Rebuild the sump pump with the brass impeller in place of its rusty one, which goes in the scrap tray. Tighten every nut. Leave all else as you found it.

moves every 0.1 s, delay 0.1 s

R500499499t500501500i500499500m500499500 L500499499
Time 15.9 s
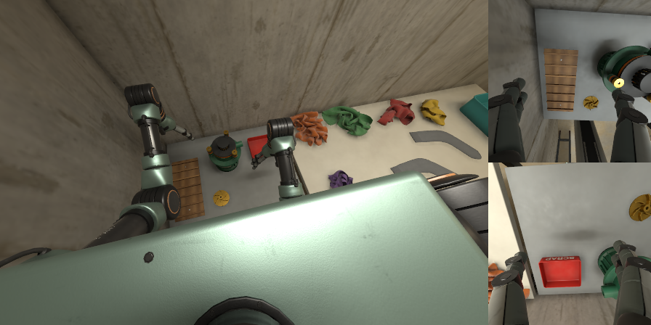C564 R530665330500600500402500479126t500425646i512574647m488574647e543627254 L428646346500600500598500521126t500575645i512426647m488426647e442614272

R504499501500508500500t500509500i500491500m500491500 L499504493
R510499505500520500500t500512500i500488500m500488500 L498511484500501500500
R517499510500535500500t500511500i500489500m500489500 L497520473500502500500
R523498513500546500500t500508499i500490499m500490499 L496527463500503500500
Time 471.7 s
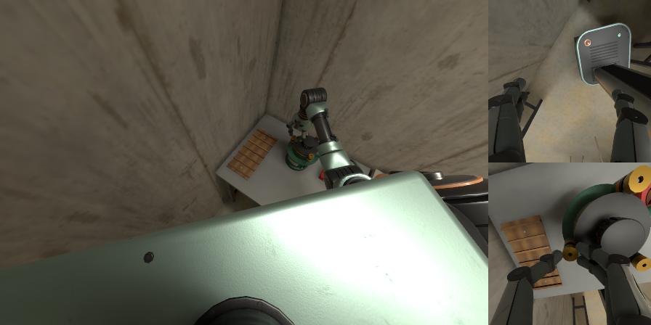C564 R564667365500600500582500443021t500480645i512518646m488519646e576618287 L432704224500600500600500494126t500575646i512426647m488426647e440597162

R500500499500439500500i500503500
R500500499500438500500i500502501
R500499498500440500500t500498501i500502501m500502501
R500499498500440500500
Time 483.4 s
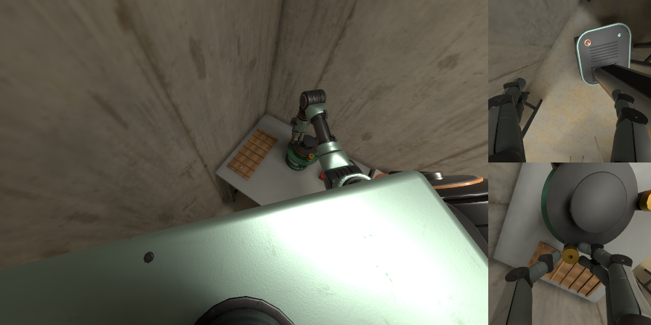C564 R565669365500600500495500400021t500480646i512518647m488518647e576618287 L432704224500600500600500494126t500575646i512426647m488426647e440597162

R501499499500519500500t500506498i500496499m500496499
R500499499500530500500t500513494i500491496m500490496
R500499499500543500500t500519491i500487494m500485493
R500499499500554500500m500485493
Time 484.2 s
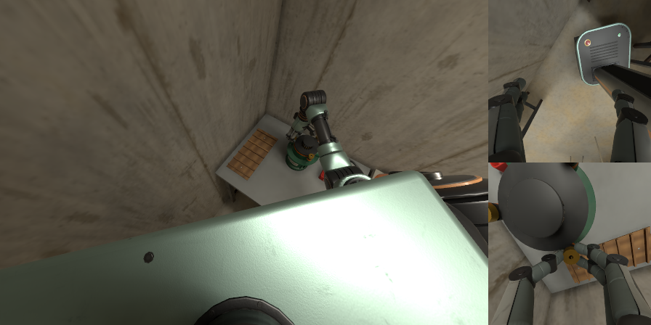C564 R565669365500600501408501461014t500484645i512515646m488516646e576618286 L432704224500600500600500494126t500575646i512426647m488426647e440597162

R500498499500560500500
R500498498500559500500
R500498498500559500500
R500498499501559500500
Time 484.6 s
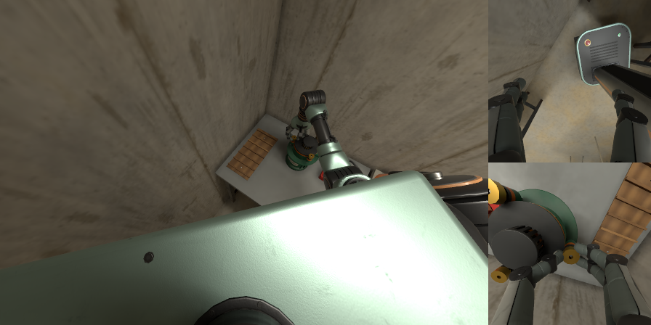C564 R565669365500600500409500542014t500484645i512515646m488516646e576618286 L432704224500600500600500494126t500575646i512426647m488426647e440597162

R500498499500560500500
R500498499500559500500
R500498499500559500500
R499498499500560499500
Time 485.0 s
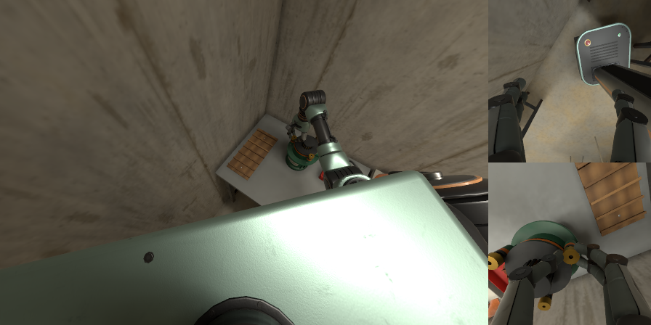C564 R565669365500600500470500595014t500484645i512515646m488516646e576618286 L432704224500600500600500494126t500575646i512426647m488426647e441597162

R499498499500560499500
R500498499500560500500
R500498499501559500500
R500498499500560500500
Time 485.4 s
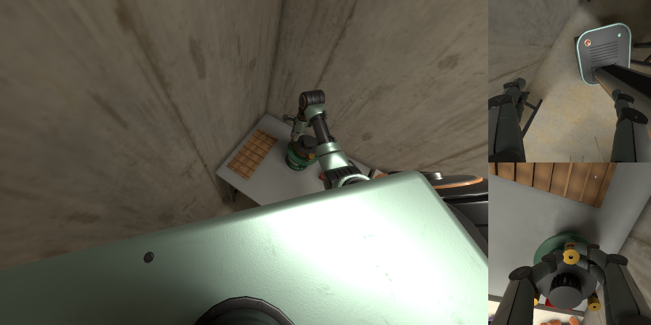C564 R565669365500600499550501586014t500484645i512514646m488516646e576618286 L432704224500600500600500494126t500575646i512426647m488426647e440597162

R500498499500559500500
R500498500500560500500
R500498500500560500500
R500498499500558500500
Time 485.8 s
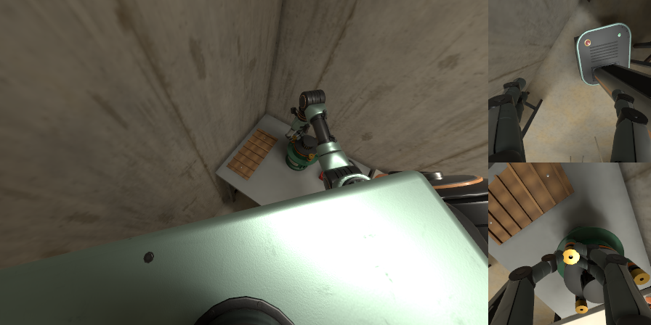C564 R564669365500600499595500531014t500484645i512514646m488516646e576618287 L432704224500600500600500494126t500575646i512426647m488426647e440597161

R500498499500550500500
R500498498500541500500
R500498498500524500500
hold
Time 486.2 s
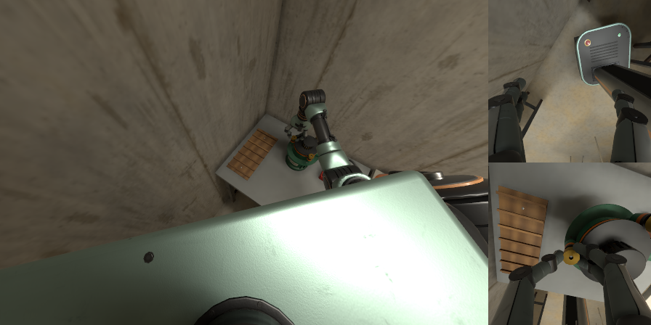C564 R564669365499600500591501459014t500484645i512513646m488516646e576618287 L432704224500600500600500494126t500575646i512426647m488426647e440597161

hold
R500498497500501500500i500489495m500483493
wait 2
Rt500514494i500492497m500487495
Rt500505498i500497499m500495499
Rt500499500i500501500m500501500
Rt500498500i500502500m500502500
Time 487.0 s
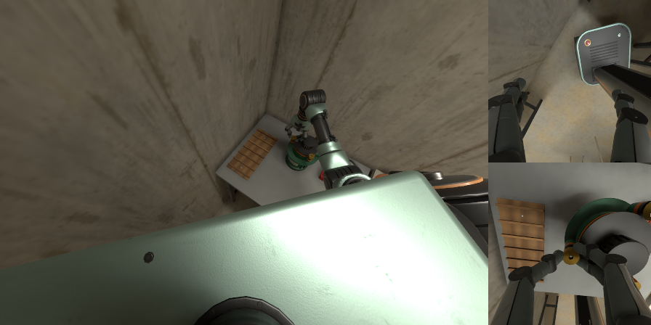C564 R565669365499600500589501455016t500482645i512513646m488517647e576618287 L432704224500600500600500494126t500575646i512426647m488426647e440597161

Rt500497500i500504500m500503500
R499499498t500497500i500504500m500504500
Rt500488500i500515500m500511500
Rt500481500i500526499m500519500
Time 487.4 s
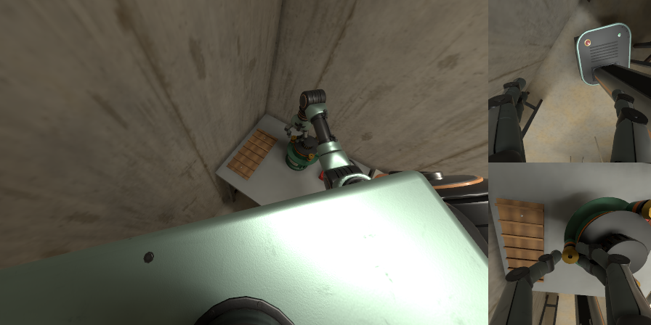C564 R564669365499600500589501455023t500479645i512518646m488520647e576618287 L432704224500600500600500494126t500575646i512426647m488426647e440597162

Rt500475500i500530499m500528499
Rt500473500i500535499m500539498
Rt500472500i500544497m500548495
Rt500472499i500553491m500557489
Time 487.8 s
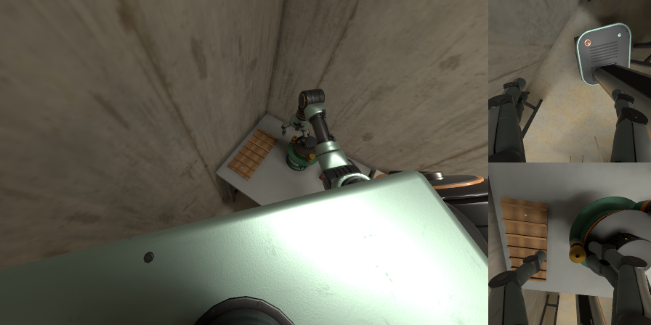C564 R563669366498600500589502455080t500446646i512544648m488543648e576618286 L433704223500600500600500494126t500575646i512426647m488426647e442596161

Rt500479499i500549489m500556484
Ri500545483m500549480
hold
Rm500531482
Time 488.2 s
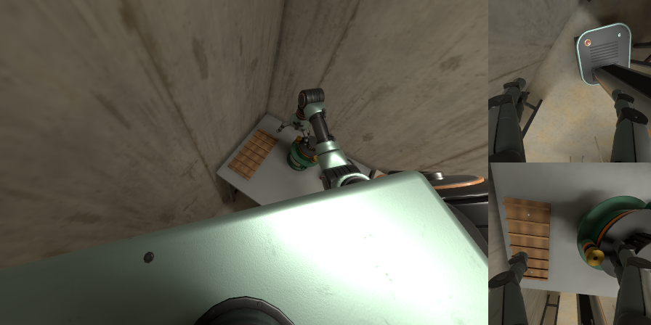C564 R563667366499600501589501455126t500425645i512576646m488576645e576618288 L433704224500600500600500494126t500575646i512426647m488426647e442596161

R503501499500500501500t500504500i500517490m500520488
Rt500504500i500513492m500516490
Ri500508494m500512492
Ri500508495m500510494
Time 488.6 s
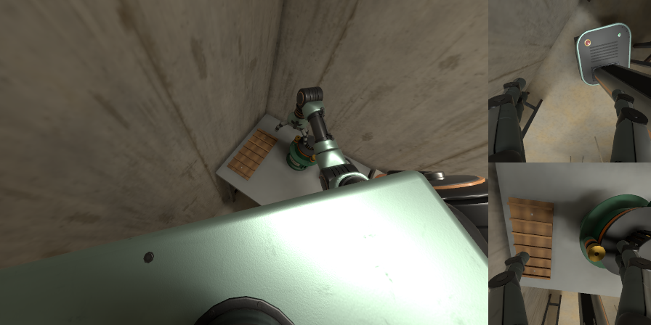C564 R560667367497600501589504455126t500429645i512575646m488576645e574618288 L433704224500600500600500494126t500575646i512426647m488426647e442597161

Ri500510494m500511494
Ri500511494m500512494
R512500496m500512494
R510500498
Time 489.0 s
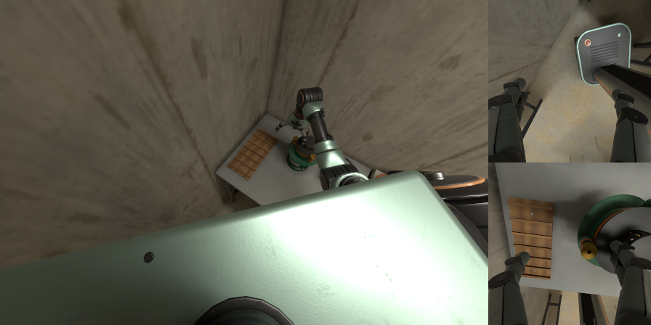C564 R560667367497600501589503455122t500429645i512568647m488570647e575618288 L433704223500600500600500494126t500575646i512426647m488426647e442596161

R508501499
R507501498i500516493
R507501498
R506500498i500516494
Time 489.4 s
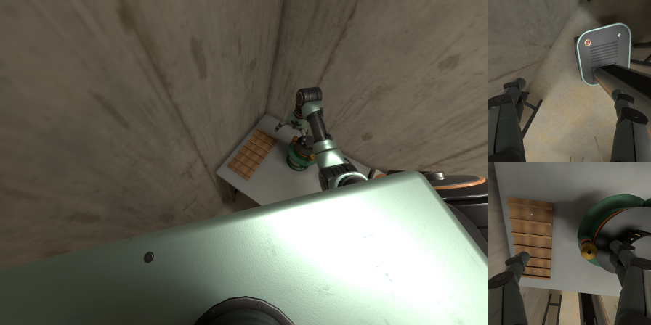C564 R560667367497600501589503455124t500429645i512569646m488571646e574618288 L432704224500600500600500494126t500575646i512426647m488426647e442597161

R506500498m500513494
R506500498
R505500498m500511495
hold
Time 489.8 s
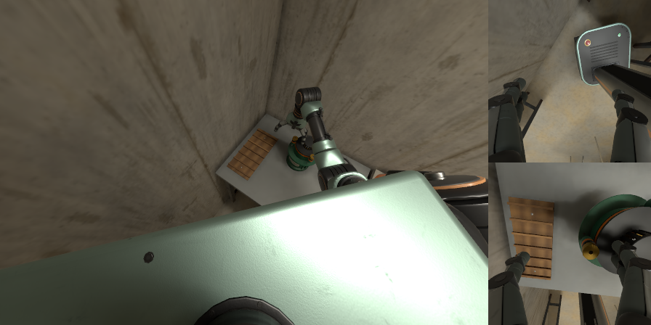C564 R559667367497600501589503455126t500429645i512572646m488573645e573618288 L432704224500600500600500494126t500575646i512426647m488426647e441597161

R504499499m500509496
R500497501499500497500i500512495
R498490502499500496500i500511495m500507497
R498480501i500509496
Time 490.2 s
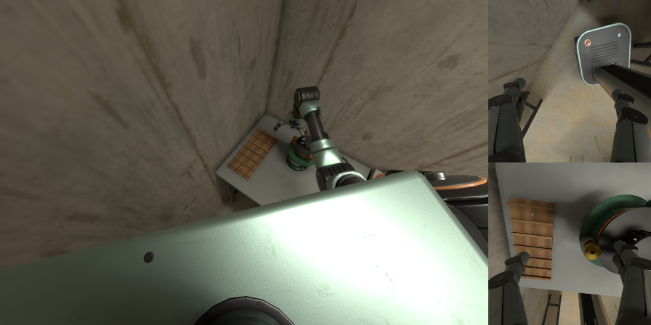C564 R557666368499600500589501455126t500429645i512576645m488576644e570617290 L432704224500600500600500494126t500575646i512426647m488426647e441597161

R501472499i500506497m500503499
R501466499i500505497m500502499
R502475494i500496501m500495502
R505486486499499499500i500491503m500492503
